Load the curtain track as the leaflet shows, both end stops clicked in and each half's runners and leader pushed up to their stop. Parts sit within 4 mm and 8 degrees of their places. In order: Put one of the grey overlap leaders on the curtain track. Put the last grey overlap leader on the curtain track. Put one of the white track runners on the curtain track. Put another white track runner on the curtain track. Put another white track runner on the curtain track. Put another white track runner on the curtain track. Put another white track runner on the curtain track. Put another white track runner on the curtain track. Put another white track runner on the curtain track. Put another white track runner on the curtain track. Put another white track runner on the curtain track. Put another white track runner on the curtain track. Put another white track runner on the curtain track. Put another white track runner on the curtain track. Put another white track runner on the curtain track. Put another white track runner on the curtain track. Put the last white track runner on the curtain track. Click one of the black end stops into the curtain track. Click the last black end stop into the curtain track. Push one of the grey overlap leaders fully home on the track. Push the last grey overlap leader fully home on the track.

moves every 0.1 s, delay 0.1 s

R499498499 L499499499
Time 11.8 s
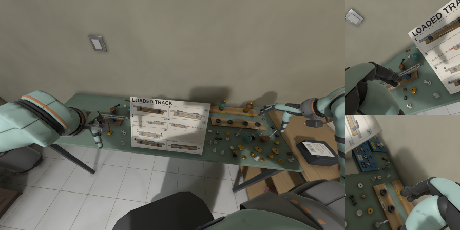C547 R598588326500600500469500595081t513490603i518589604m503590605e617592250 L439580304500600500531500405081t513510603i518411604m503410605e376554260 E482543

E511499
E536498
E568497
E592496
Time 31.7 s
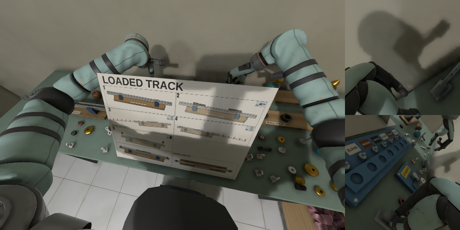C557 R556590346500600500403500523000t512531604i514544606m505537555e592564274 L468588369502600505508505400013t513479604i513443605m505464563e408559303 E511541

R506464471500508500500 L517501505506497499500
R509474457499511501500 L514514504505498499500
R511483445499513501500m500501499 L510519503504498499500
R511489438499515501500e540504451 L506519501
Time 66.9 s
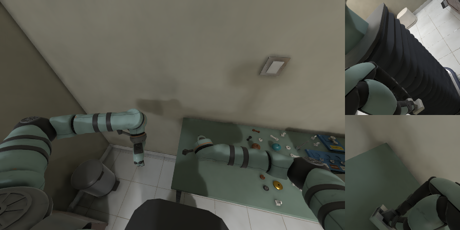C546 R531643329510599505523492597000t514531604i515544606m505538553e591589276 L459627302500600500479500598000t512466604i514456605m506462553e391569301 E511541

R501490499t500499500i500501500e501493503 L514468505500485499500
R501482499t500499500e503490504 L520454508500478499500
R507477497500500501500t500499500i500503501e509489501 L524443510500471498500
R515476494t500495500i499510501m500499503e518487496 L526438511500468497500
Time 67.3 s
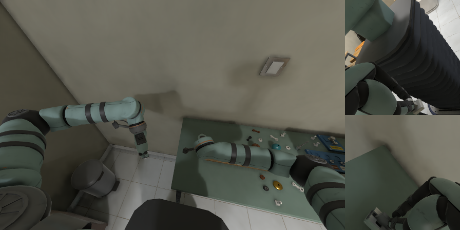C546 R532638329510599506523492597000t514530605i515542605m505538553e591587277 L466612305501600501454500589000t512466604i514456605m506462553e390562302 E511541

R529480490499500502500t499490500i498515500m500499506 L528440511499467497500
R543484487498500503500t499491500m500499506 L529448511499466497500
R554487484497500504500t499495500m500500505 L529463512499466497500
R560488482497500504500t500499500m500500502 L529477512498466497500
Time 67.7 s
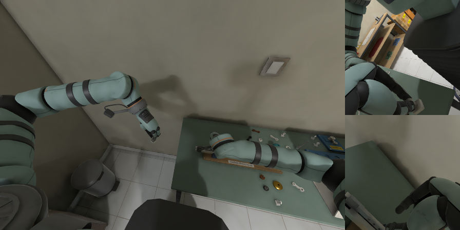C546 R546630325506600504523495597012t513521605i513555606m505536559e604580271 L478588311504600502417503555000t512466604i514456605m506462553e390550302 E511541

R556489483498500504500m500500502e539469459 L528488512498466496500
R548490485498501503500m500500502 L528496512498466496500
R533492490498501502500 L527499513498466497500
R519495494499500501500 L527500513498466497500t502492498
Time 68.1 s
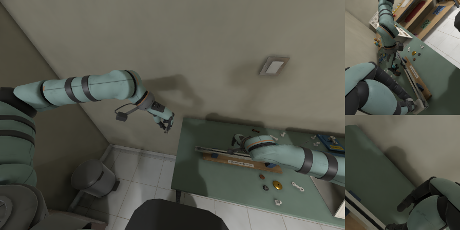C546 R570626318500600500523500597014t513521605i513558605m505536562e623566251 L491584318508600501400508500000t512466604i514456605m506462553e393545306 E511541

R509498497 L527507512498467496500
L527516512498467496500
L527530512497466497500
L528544512497466497500
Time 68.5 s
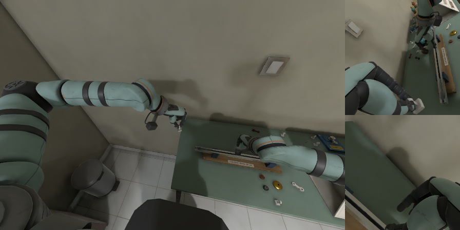C546 R572626317500600500523500597014t513521605i513558605m505536562e624564249 L502589323511599501410511458000t513466604i514456605m506462552e400545311 E511541

L528556513497466497500
L527564512497466496500
L524567510497466496500
L520566508497467497500
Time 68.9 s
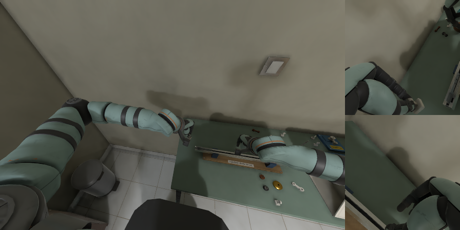C546 R572626317500600500523500597014t513521605i513558605m505536562e624564249 L515618329516599501448509415000t513466604i514456605m506462552e422571316 E511541

L514560505497470497500
L508552502497474498500
R499498499 L503537500498481499500
L500522499499488499500
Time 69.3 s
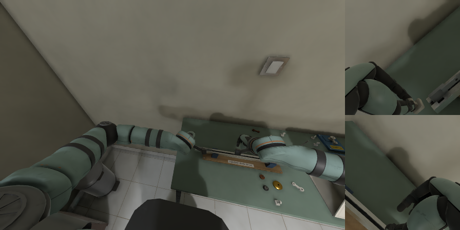C546 R572626317500600500523500597014t513521605i513558605m505536562e624564249 L520640331518598502484505401000t513466604i514456605m506462552e434590310 E511541

L498511499
L498503499
hold
hold
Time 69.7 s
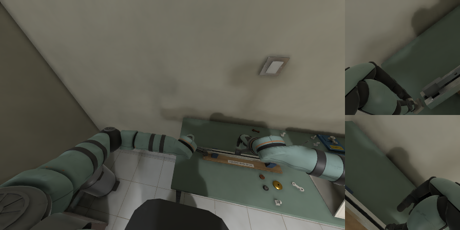C546 R572626317500600500523500597014t513521605i513558605m505536562e624564249 L520643331518598503488505401000t513466604i514456605m506462552e435592308 E511541

hold
hold
R498498500
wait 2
R499499499
hold
L499499499500499500500
L500499499500498502500
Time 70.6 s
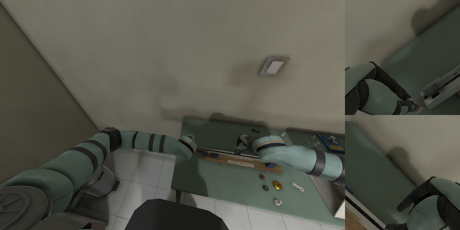C546 R572626317500600500523500597014t513521605i513558605m505536562e624564249 L520643331518598503489505401000t513466604i514456605m506462552e435592308 E511541

L502498499499497504500e512498502
L503498498499497503500
R499498499 L503499498
L504498498
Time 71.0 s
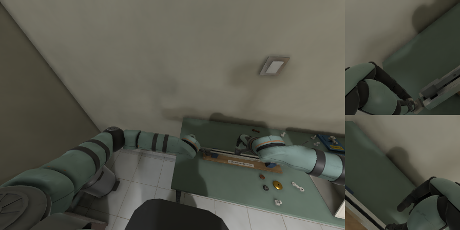C546 R572626317500600500523500597014t513521605i513558605m505536562e624564249 L521643331514599503492504400000t513466604i514456605m506462552e438592309 E511541

L505498498
hold
hold
hold
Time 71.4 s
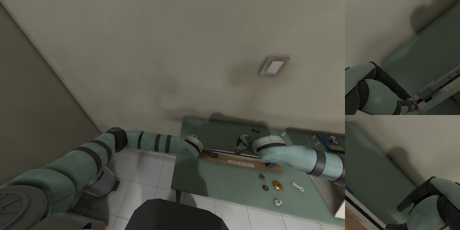C546 R572626317500600500523500597014t513521605i513558605m505536562e624564249 L523643330514599503492504400000t513466604i514456605m506462552e440592308 E511541

L500498499
L502498499500501500500
L505498498
L507498497
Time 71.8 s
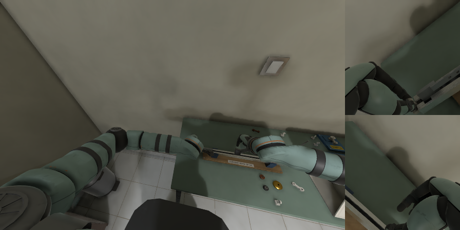C546 R572626317500600500523500597014t513521605i513558605m505536562e624564249 L524643330514599502492504400000t513466604i514456605m506462552e441592308 E511541

L506498498
L504498499
hold
hold
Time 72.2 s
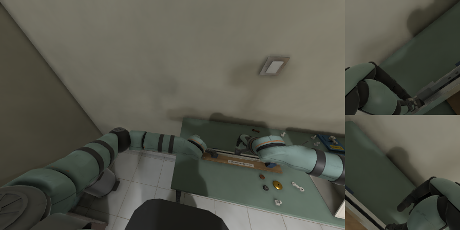C546 R572626317500600500523500597014t513521605i513558605m505536562e623564249 L526643330514599502491504400000t513466604i514456605m506462552e443592308 E511541

hold
R503499495 Lt501496499i501504499
R509500489 L499496499t499500500i500501500
R519502480500499500500 L499486499t500501500i500499500
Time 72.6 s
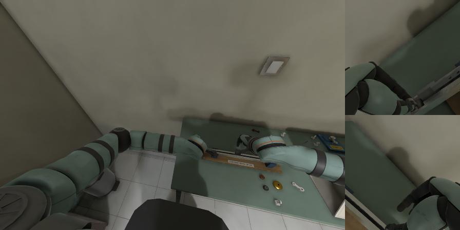C546 R573626316500600500523500597014t513521605i513558605m505536562e625563246 L527643330514599502491504400000t513467605i514455605m506462552e444592308 E511541

R528503471500498500500 L499473499t500502500i500499500e500489506
R535504463 L499457498500500501500i500498499e501483510
R540506459500498500500 L499447498t500507500i499492500m500501504e503480511
R542506458 L499445499500500502500t500511500i499489500e506478511
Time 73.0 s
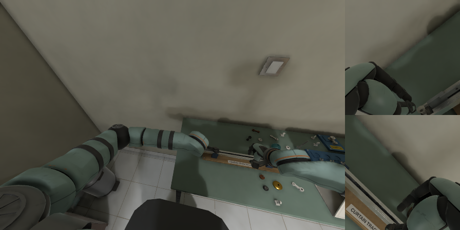C546 R584628305500600500522500598014t513521605i513558605m505536562e629556233 L527632330514599502491504400000t513468605i514454605m506462552e443588310 E511541

R542505458499498500500 L499445500500500503500i499490500m500501506e510474512
R541506459499497500500 L499446500499500504500
R541506460500498500500 L500446500499500505500m500499503
R537505463500499500500 L500445500499500505500m499499503
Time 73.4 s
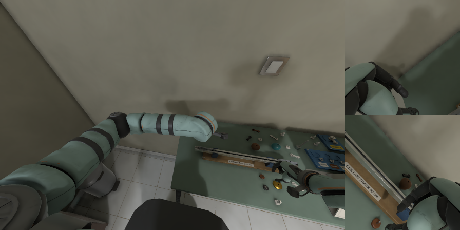C546 R605631285500600500517500598014t513521605i513558605m505536562e628536212 L526605330509600502491503400013t513479605i513443605m506463559e448573317 E511541

R531504467500499500500 L500446499499500505500
R522502476500499500500 L499451499499500504500
R513501485499499500500 L499458499499500504500m500500501
R505499493 L499470499e505465501
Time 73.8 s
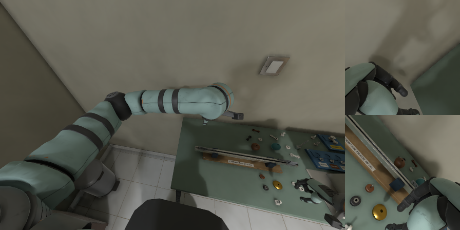C546 R618634273499600500516500599014t513521605i513558605m505536562e625529209 L526583330502600501491501400014t513479605i513442605m505463561e451554320 E511541

L499482500500500501500e502475500
L498491500m500501501
hold
Lm500500501
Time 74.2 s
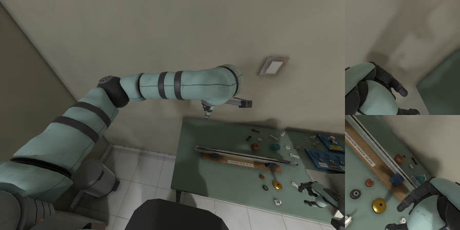C546 R619634272499600499516501599014t513521605i513558605m505536562e625529209 L526577330500600500491500400014t513479605i513442605m505463562e451547321 E511541

hold
hold
B500498500
R499499499 B500494500
B500489500
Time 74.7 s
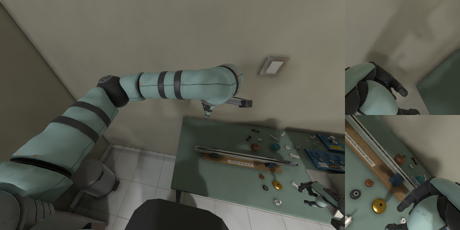C546 R619634272500600499516501599014t513521605i513558605m505536562e626529208 L527577330500600500491500400014t513479605i513442605m505463563e453547320 E511541

B500485500
B500481500
B500477500
B500472500
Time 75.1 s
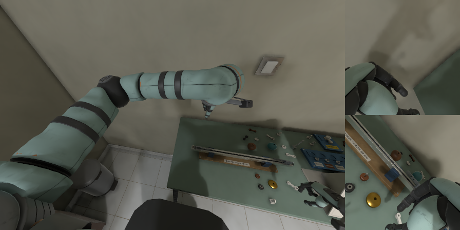C546 R619634272500600499516501599014t513521605i513558605m505536562e626529208 L527577330500600500491500400014t513479605i513442605m505463563e452547320 E511541

B500469500
B500465500
B500461499
B500457499
